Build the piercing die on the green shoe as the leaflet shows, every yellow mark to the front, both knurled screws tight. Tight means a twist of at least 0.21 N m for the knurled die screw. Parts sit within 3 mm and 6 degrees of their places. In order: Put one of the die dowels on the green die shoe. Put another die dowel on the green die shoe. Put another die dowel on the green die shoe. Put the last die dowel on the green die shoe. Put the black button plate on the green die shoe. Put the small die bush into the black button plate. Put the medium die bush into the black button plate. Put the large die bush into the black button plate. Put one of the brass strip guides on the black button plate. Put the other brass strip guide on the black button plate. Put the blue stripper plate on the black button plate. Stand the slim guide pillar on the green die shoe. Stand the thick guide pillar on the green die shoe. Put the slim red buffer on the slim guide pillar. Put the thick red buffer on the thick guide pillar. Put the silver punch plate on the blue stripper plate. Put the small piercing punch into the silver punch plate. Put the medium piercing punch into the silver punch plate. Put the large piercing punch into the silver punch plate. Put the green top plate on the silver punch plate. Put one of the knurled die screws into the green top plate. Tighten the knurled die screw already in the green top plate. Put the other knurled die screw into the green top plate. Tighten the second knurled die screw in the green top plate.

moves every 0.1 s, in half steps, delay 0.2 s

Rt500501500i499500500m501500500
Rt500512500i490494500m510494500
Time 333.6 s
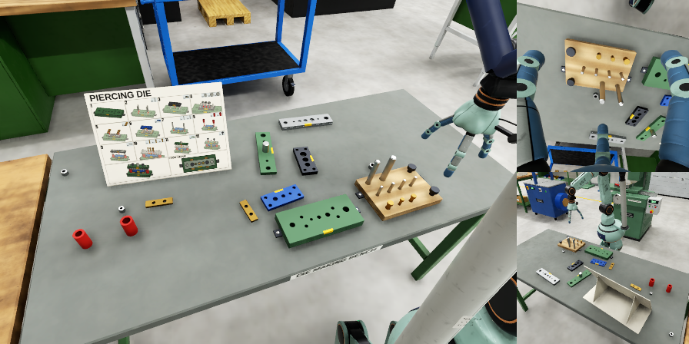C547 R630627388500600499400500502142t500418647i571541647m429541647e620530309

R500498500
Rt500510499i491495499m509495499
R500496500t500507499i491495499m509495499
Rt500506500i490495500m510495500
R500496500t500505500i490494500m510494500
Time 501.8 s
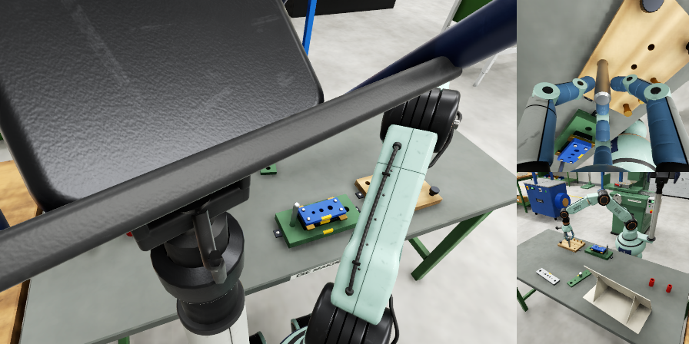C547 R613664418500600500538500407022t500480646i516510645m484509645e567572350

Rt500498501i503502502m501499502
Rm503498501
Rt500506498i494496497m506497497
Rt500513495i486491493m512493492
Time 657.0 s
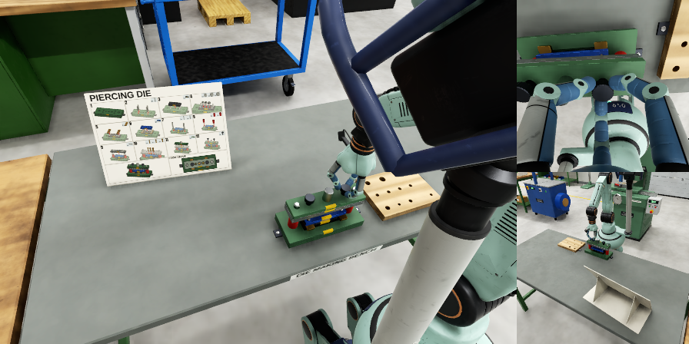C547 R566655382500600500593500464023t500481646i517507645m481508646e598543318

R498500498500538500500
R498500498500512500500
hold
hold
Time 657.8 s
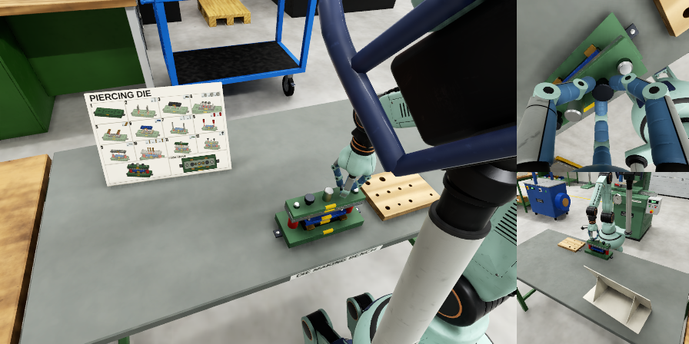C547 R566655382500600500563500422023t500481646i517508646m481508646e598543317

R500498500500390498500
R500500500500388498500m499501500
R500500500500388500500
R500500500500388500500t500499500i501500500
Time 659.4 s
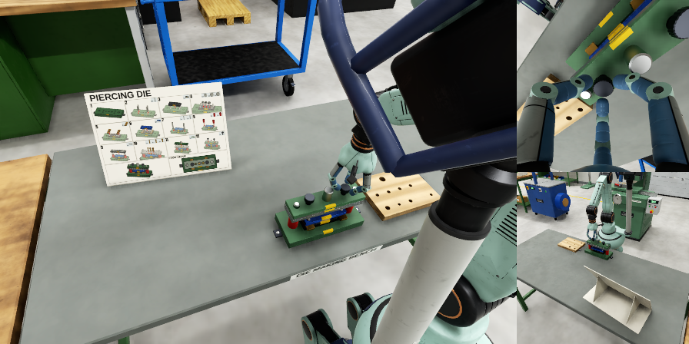C547 R566653382500600500433500574031t500477647i520511646m479511647e598543316

R498500500502386500500
R500500500502388500500
R502500500500388498500
R500500500500386498500
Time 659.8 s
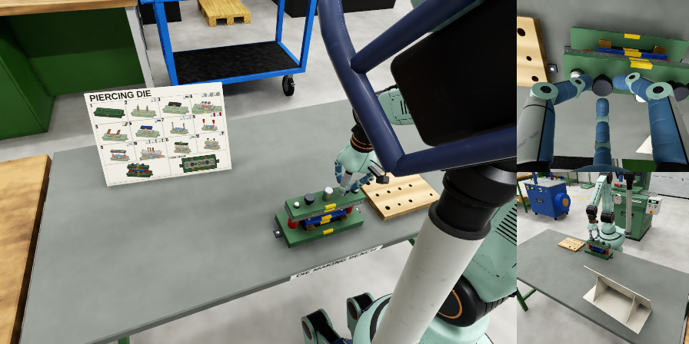C547 R566653382500600500400500497031t500477647i520511646m479511647e598543316

R500500500502388500500
R500500500502388500500
R500502500500388500500
R500504500500392498500t500506500i496498500m505498500
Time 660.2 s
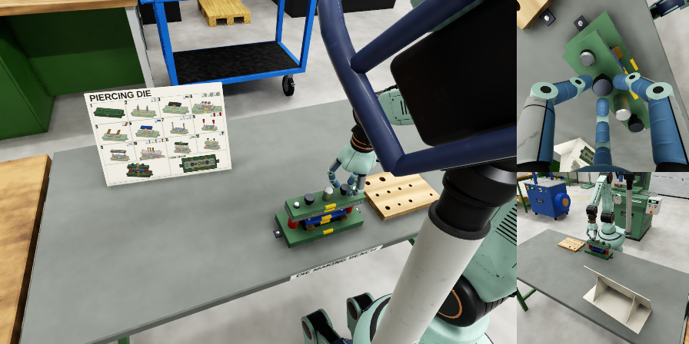C547 R566653382500600500428500430031t500477647i520511646m479511647e598543316

R500506500502408498500
R500508498502432500500t500506500i496498500m505498500
R500506498500464500500t500502499i499499499m502499499
R500504500500488500500t500506497i495496497m505497497
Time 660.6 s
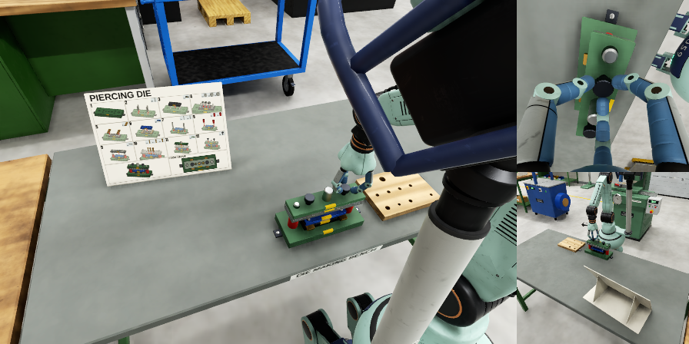C547 R566654382500600501509501400025t500480647i518511647m482510647e598543317

Rt500509495i491494495m509495495
Rt500511495i489492494m511494494
R500500500500506500500t500510496i490492495m511494495
R500500500498528500500
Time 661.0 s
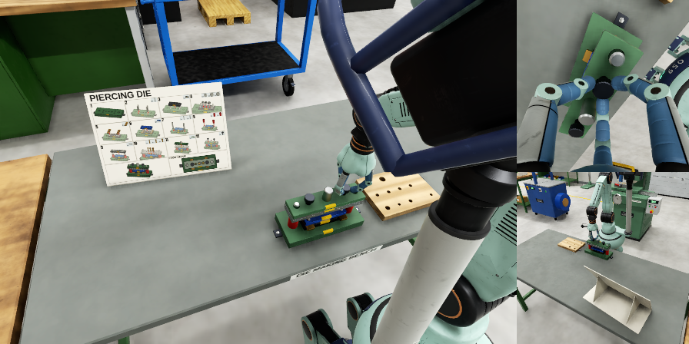C547 R566654382500600501526501403023t500481647i517511646m483510646e598543317

R500500498498554500500
R502500500500584500500
R502500500500608500500i489494495m509494496
R500500500500618502500
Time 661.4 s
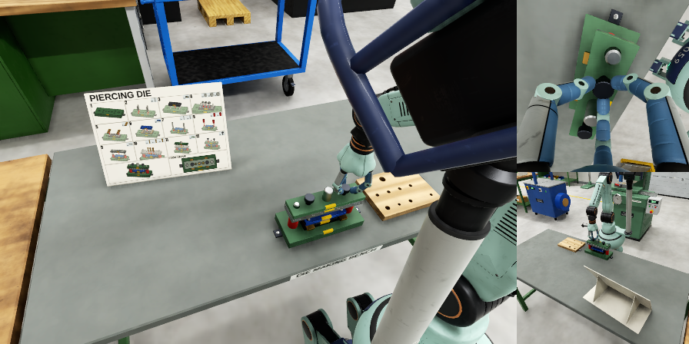C547 R565654382500600500505500400023t500481647i518510646m484510646e598543317

R500500500500618502500
R500500498498618500500
R500500498498618500500
R500500500498618500500
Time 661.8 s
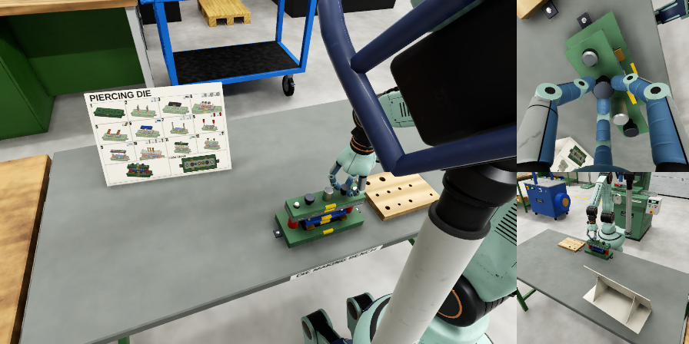C547 R566654382500600501428501430023t500481647i518510646m484510646e598543317

R500500498500618502500
R500500498500620502500
R500500498498620502500
R498500500498618500500
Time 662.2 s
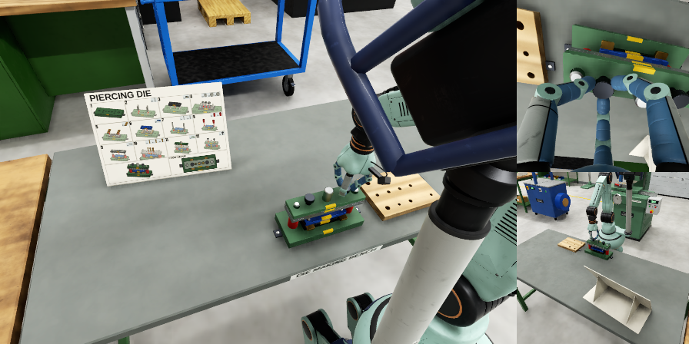C547 R566654382501600500401500512023t500481647i518510646m484510646e598543317

R498500500498618500500i490493495m509493495
R498502500500618500500
R498500500500618500500
R498500500500618502500
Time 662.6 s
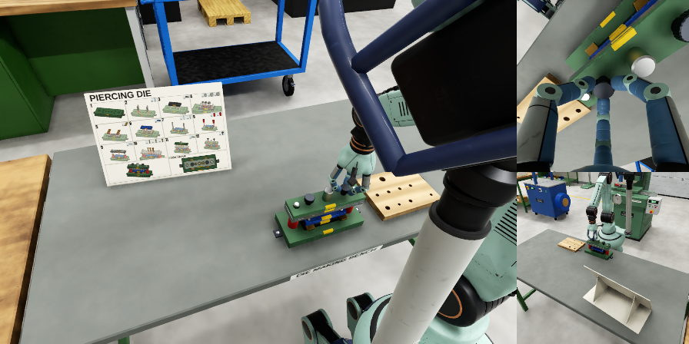C547 R566654382501600499448501585023t500481647i518510646m484510646e598543317

R498500500500618502500
R500500500500618502500
R500500500500618502500
R498500500500618500500
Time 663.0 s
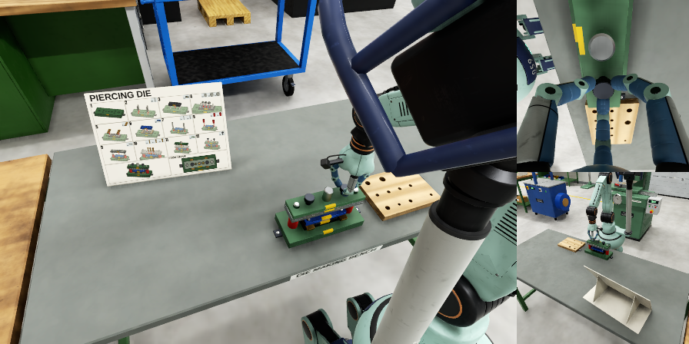C547 R566655382500600500523500597023t500481647i518510646m484510646e598543317

R498500502498620500500
R500500502498618502500
R500500500500616502500
R500500500500616500500
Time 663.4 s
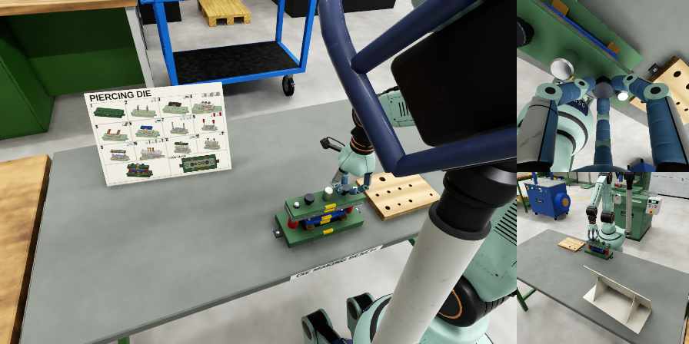C547 R566655382500600499595500532023t500481647i518510646m484510646e598543318

R500500500500616500500
R500500502500596500500
R500500500500572500500
R500500500500540500500
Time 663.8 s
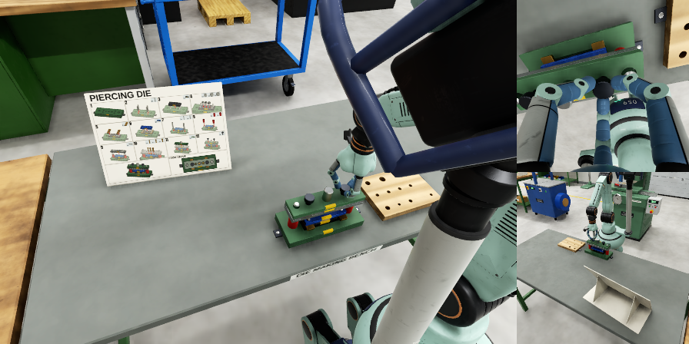C547 R566655382499600500585501447023t500481647i518510646m484510646e598543317

hold
R502500500500502500500m508492495
hold
R500500500500498500500t500508497i492495497m506494497
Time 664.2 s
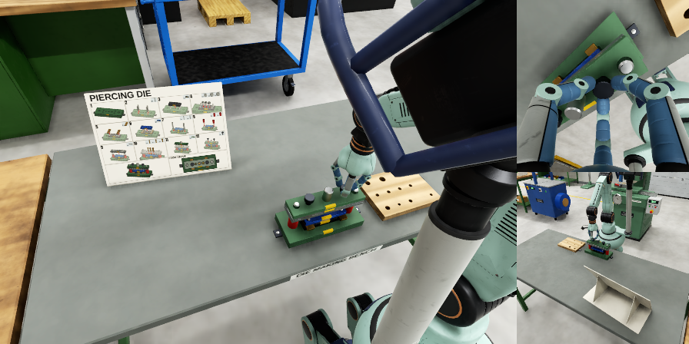C547 R565655382500600500563501422023t500481647i518510646m484510646e598543317

R500494500500488500500t500503499i497498499m502498499
R500488500500472500500t500499500i501500500m499501500
R500488500500438500500t500497500i503501500m498502500
R502494500500406498500
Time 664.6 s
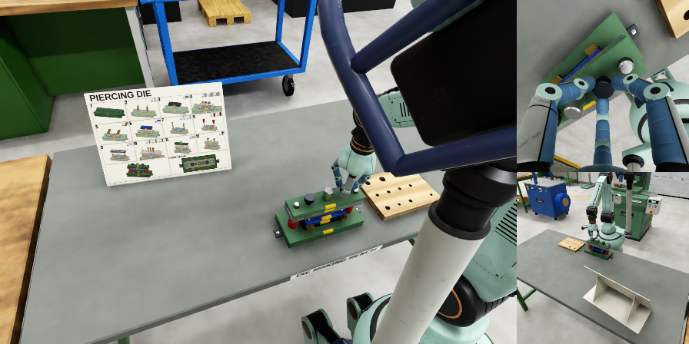C547 R566654382500600500565501424024t500480647i518510647m483509647e598543317

R500500500500392498500t500497500
R500500502500388500500i500501500m499501500
R500500502500386500500m499501500
R500500500502388500500t500500499
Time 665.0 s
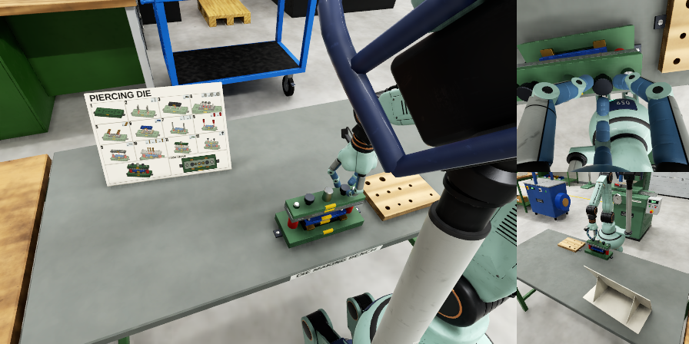C547 R566653381500600500597500477029t500477647i520511647m481511647e598543316

R500500500502388500500
R500500500500390500500m499500500
R500500500500388498500
R500500500500388500500
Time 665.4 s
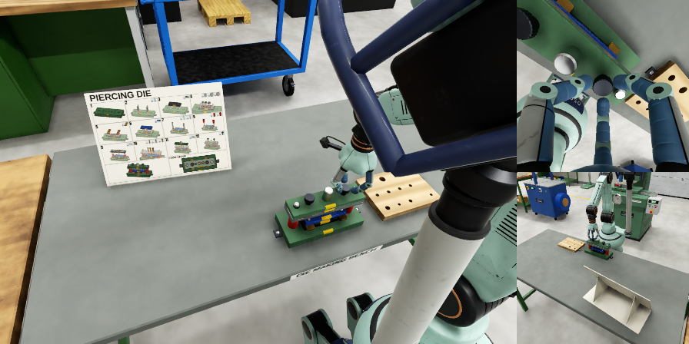C547 R566653382500600500582500558030t500477647i520512647m480512647e598543316

R500500500500388500500
R500500500502390500500
R500500500502390500500
R500500500500386498500
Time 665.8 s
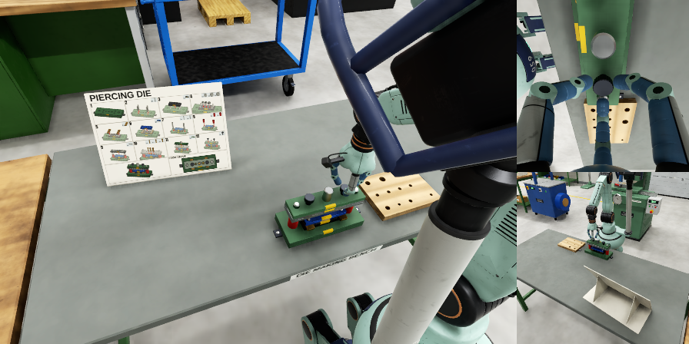C547 R566653382500600499510501600031t500477646i520512647m480512647e598543316

R500500500500388498500
R498500500500390500500
R500500500502388500500
R500500500502388498500
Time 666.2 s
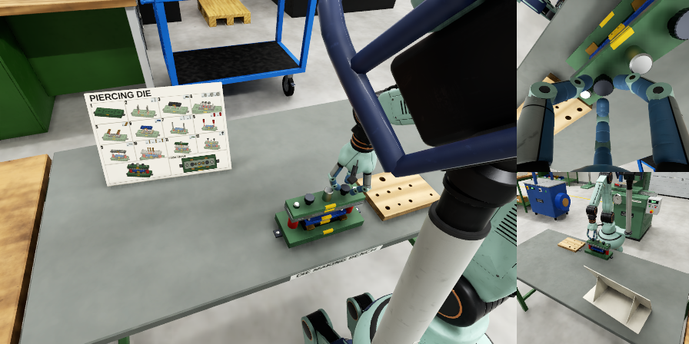C547 R566653382500600500432500573031t500477646i520512647m480512647e598543316

R500500500500388498500
R500500500500388500500
R500500500502388500500
R500500500502388498500
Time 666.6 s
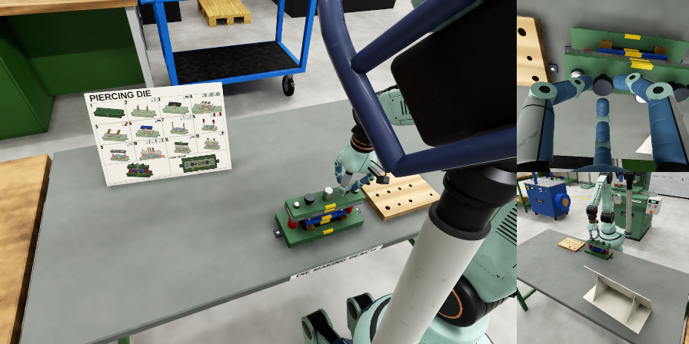C547 R566653382501600500400501497031t500477646i520512647m480512647e598543316

R500500500500388498500
R500500500500388500500
R500502500500388500500
R500504500502390500500t500504500i496497500m505498500
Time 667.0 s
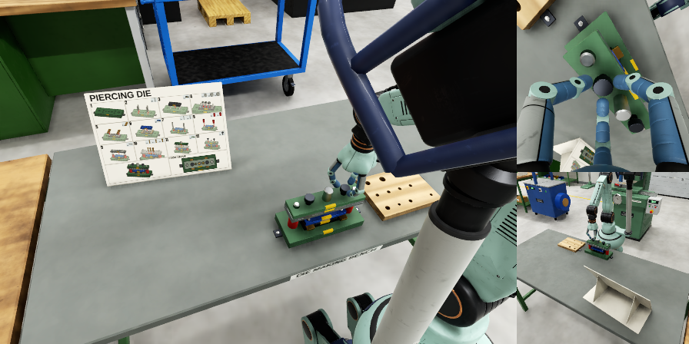C547 R566653382500600500436500423031t500477646i520512647m480512647e598543316

R500506500502410500500
R500510500500434500500t500504500i496497500m505497500
R500508500500464500500t500499500i499499499m501499499
Rt500503498i495497497m505497497
